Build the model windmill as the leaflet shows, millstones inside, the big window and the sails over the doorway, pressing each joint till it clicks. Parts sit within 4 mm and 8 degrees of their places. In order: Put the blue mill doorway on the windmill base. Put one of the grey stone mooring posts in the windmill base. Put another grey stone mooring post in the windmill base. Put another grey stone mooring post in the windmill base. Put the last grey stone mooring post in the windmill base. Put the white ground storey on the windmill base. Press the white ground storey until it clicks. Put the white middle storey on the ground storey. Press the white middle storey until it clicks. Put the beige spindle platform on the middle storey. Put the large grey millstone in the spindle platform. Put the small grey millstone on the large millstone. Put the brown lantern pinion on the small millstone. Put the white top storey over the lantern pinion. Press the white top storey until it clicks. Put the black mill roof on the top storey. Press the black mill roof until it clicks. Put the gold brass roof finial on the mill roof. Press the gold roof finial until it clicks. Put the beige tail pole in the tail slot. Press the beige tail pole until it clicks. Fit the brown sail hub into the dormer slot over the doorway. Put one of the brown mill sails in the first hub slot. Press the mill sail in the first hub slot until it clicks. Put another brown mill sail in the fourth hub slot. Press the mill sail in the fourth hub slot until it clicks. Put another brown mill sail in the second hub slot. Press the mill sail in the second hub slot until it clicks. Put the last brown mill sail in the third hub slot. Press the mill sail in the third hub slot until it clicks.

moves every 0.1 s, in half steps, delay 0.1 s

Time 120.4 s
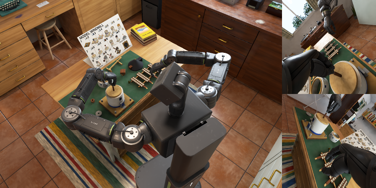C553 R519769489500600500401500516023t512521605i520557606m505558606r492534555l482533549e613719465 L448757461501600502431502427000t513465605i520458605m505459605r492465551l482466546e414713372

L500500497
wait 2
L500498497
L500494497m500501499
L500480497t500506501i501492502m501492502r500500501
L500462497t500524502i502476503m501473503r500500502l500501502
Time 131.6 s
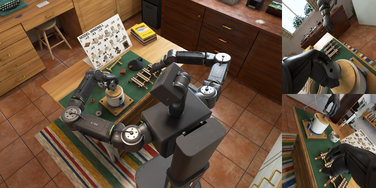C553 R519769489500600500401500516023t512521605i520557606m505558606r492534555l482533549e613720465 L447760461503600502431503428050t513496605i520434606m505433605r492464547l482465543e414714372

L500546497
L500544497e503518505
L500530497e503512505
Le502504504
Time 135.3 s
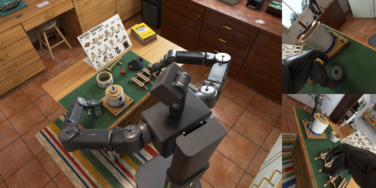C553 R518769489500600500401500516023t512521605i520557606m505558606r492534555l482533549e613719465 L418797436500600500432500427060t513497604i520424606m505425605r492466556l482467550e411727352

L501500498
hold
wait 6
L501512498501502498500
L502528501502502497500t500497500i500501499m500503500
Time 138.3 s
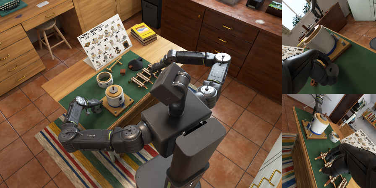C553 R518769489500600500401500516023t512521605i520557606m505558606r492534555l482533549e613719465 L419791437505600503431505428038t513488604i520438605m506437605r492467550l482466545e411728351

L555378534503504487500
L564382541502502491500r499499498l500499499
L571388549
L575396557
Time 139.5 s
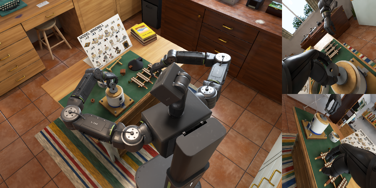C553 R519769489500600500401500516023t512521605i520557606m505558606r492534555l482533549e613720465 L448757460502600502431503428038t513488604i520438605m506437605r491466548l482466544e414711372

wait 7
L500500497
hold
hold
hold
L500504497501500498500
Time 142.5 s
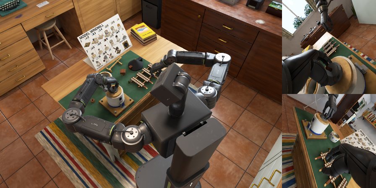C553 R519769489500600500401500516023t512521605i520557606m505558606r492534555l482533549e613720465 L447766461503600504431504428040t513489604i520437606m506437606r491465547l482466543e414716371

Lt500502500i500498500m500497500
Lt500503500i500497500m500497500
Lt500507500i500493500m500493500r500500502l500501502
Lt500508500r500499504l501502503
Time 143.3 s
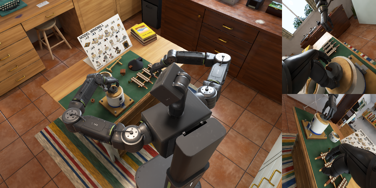C553 R519769489500600500401500516023t512521605i520557606m505558606r492534555l482533549e613720465 L447766461503600504431504428058t513498604i520428606m506427606r492466552l482467548e414716371

L484438498499488502500t500499500r500500502l500500501e497464495
L464452500499478504500t500494500i499504500m500505500r500500503l501500502e496468492
L436492503498470506500t500494500e497484490
L413530507498468506500t500494500i500504500
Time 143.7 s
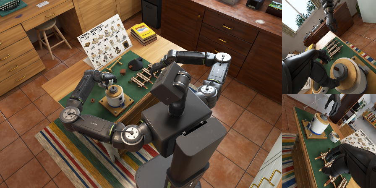C553 R519769489500600500401500516023t512521605i520557606m505558606r492534555l482533549e613719465 L443757461501600503437503422055t513495604i520427606m506427606r492466555l482467549e413711370

L401558508499470504500t500499500i500501500m500501500
L400572507500474503500t500490500i500505500m499505499r500500499
L402580504499476502500t500499500i500501500m500501500r500501500
L406584502499476502500t500493500i500503500m500504500r500500499
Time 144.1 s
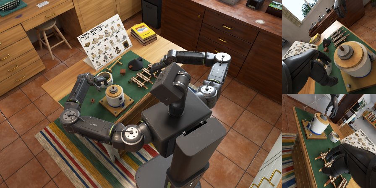C553 R518769489500600500401500516023t512521605i520557606m505558606r492534555l482533549e613719465 L427767462499600502451501413043t513488604i520432606m505432605r492466555l482467550e413714368

L409588499499476502500t500502500i500501500m500500501r500500501
L414592498500476500500i500501500m499500500
L423594497500474500500m500499500
L437590499500474500500e517542521
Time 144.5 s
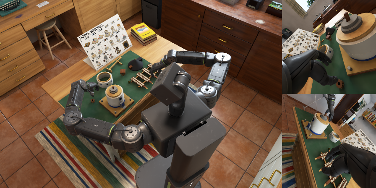C553 R519769489500600500401500516023t512521605i520557606m505558606r492534555l482533549e613719465 L411782463499600501464501407043t513488604i520433606m505433606r492466556l482467550e414721370

L458578498500476500500e514534521
L477558497500482500500
L491532498
hold
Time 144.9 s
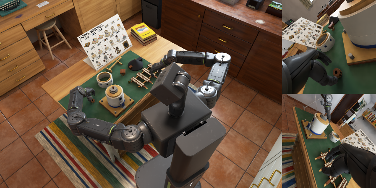C553 R518769489500600500401500516023t512521605i520557606m505558606r492534555l482533549e613719465 L404794463500600500477500403044t513489604i520433606m505432606r492466556l482467550e416728373

hold
hold
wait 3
L501514498
L501530498499500502500t500497500i500503500m500503500
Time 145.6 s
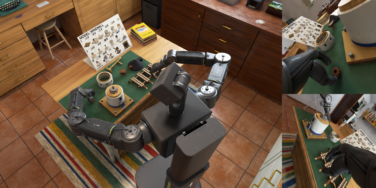C553 R519769489500600500401500516023t512521605i520557606m505558606r492534555l482533549e613719465 L404795463500600500477500403044t513489604i520433606m505432606r492466556l482467550e417728373

L503540500t500495500i500505500m500505500
L503538500t500495500i500505500m500505500
L504524498t500495500i500506500m500506500
Lt500496500i500506500m500506500
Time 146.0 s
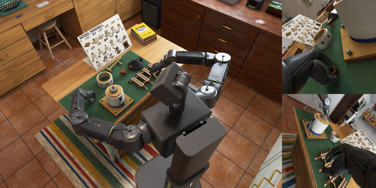C553 R518769489500600500401500516023t512521605i520557606m505558606r492534555l482533549e613719465 L404801463499600500477500403036t513485605i520437606m505437606r492466556l482467550e418732375

Lt500496500i500506500m500506500
Lt500496500i500506500m500506500
Lt500496500i500506500m500506500
Lt500499500i500502500m500501500
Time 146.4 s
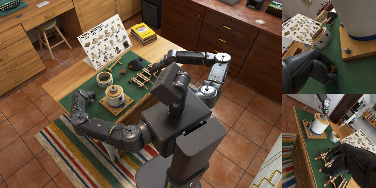C553 R519769489500600500401500516023t512521605i520557606m505558606r492534555l482533549e613719465 L404803463499600500477500403025t513481605i520444606m505444606r492466556l482467550e419733375

Lt500494499i500502499m500502499r500500499
Lt501489497i499504498m500504497r500500497l500500498
Lt501486496i499506498m500506497
hold
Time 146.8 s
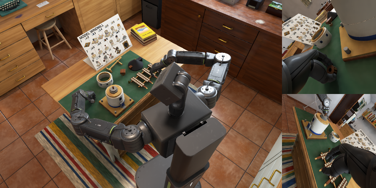C553 R519769489500600500401500516023t512521605i520557606m505558606r492534555l482533549e613719465 L404803463499600500477500403023t513480605i520445605m505445606r492466555l482467549e419733375

L501498498i499507498m499507498r500500498l501500498
Lt501488497r500500498
L501486498r500500498l500500498
L501464498
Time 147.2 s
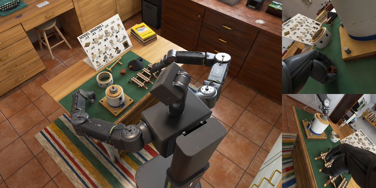C553 R519769489500600500401500516023t512521605i520557606m505558606r492534555l482533549e613719465 L404803463499600500477500403021t513479604i520446605m505445605r492466552l483467547e419733375

L507434498r500500498l500500498
L515410497e479446481
L532396495e477436477
L551394494r500499498l500499499e480434474
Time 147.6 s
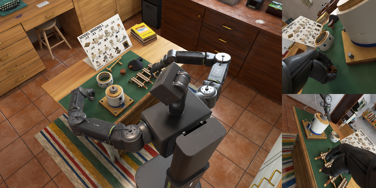C553 R518769489500600500401500516023t512521605i520557606m505558606r492534555l482533549e613719465 L405794463499600500477500403021t513479604i520446605m505445605r492467550l482467545e416727373

L566396494e484438475
L577400493e488442480
L585404493e492444488
L587408493r500499499l500499499
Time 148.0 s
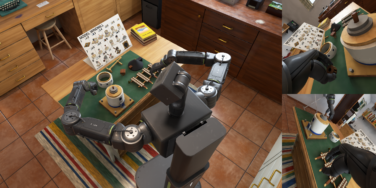C553 R519769489500600500401500516023t512521605i520557606m505558606r492534555l482533549e613719465 L415776463499600500478500403021t513479604i520446605m505445605r492466548l482466544e413716368

L593412492
L597416493
L600426493
L603438493t500488497r499499499
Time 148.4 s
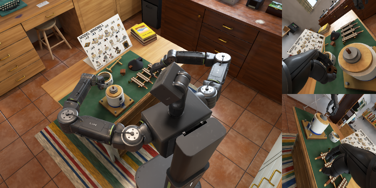C553 R519769489500600500401500516023t512521605i520557606m505558606r492534555l482533549e613719465 L430761462499600500478500403021t513479604i520446605m505445605r492465547l482465543e412707366

L590464493e509470520
L566496494
L537514496500502497500
L515514497
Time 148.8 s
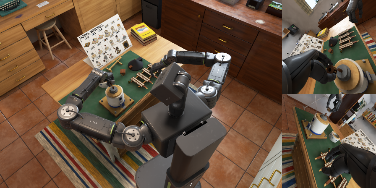C553 R519769489500600500401500516023t512521605i520557606m505558606r492534555l482533549e613719465 L445754461499600500478500403021t513479604i520446605m505445605r491464547l482465543e413702368

hold
hold
hold
hold
hold
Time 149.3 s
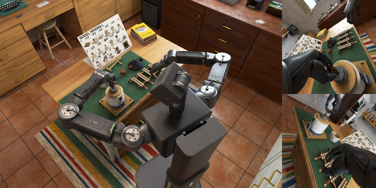C553 R519769489500600500401500516023t512521605i520557606m505558606r492534555l482533549e613719465 L447756460500600500477500403021t513479604i520446605m505445605r491464547l482465543e414703369

hold
L502502497502500504500
L505504497503500505500
L505508497503500505500
L502510497505500504500
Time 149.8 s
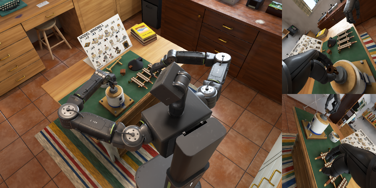C553 R519769489500600500401500516023t512521605i520557606m505558606r492534555l482533549e613719465 L448756460498600501477501403021t513479604i520446605m505445605r491464547l482465543e414703369

L500516497
L500520497
L500526497
L501528498
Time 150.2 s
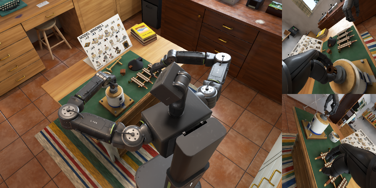C553 R519769489500600500401500516023t512521605i520557606m505558606r492534555l482533549e613719465 L447759460497600503477502403021t513479604i520446605m505445605r491464547l482465543e413704369

L501522498
hold
hold
hold
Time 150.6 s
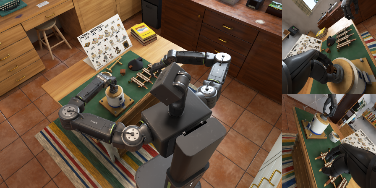C553 R519769489500600500401500516023t512521605i520557606m505558606r492534555l482533549e613719465 L447763460497600503477502403021t512479604i520446605m505445605r491464547l482465543e413706369

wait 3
L500498497t501494499i500503499m500503499
L500496497t500499500i500501500m500501500
Lt500501500i500499500m500499500
Lt500501500i500498500m500498500
